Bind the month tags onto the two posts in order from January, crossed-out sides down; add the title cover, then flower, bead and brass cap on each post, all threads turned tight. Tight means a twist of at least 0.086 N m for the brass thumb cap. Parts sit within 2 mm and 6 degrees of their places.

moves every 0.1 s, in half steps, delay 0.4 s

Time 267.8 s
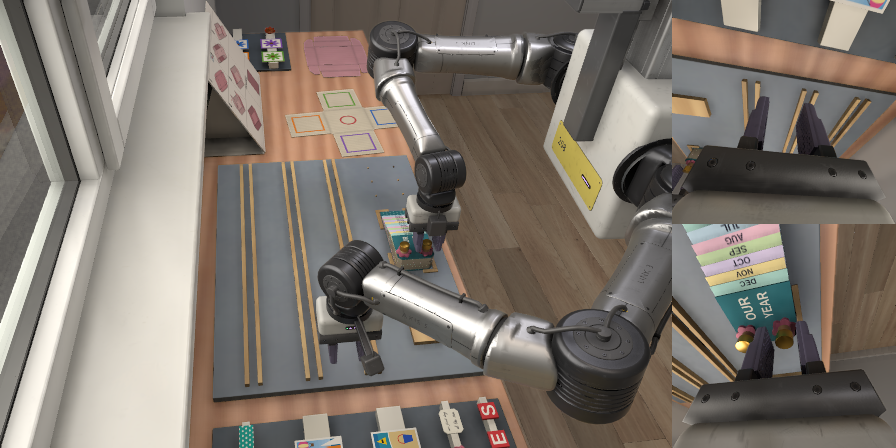C542 R553708469500600500600500509029e535642546 L510700395500600500401500488035e579644352

hold
hold
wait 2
R500500500500518500500
R500500500500550500504
R500500500500584500500
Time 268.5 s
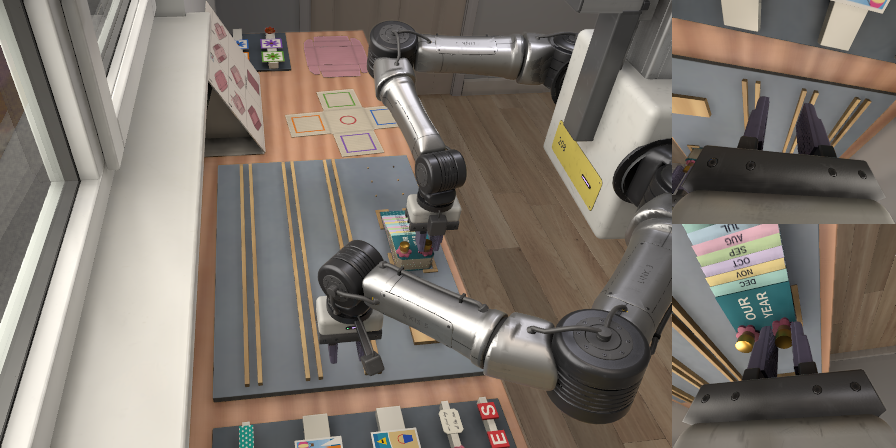C542 R553708469500600500600500509019e535642546 L510700395500600500401500488035e579644352

R500500500500606500500
R500500500500616500500
R500500500500618500500
R500500500500620500500
R500500500500620500500
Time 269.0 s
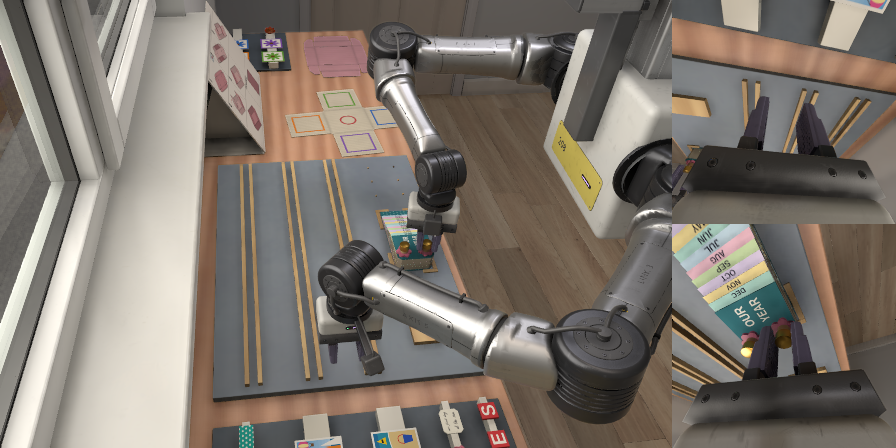C542 R553708469500600500594500467019e535644546 L510700395500600500401500488035e579644352

R500500500500622500500e500506503
R500500500500622500500
R500500500500620500500
R500500500500620500500
R500500500500620500500
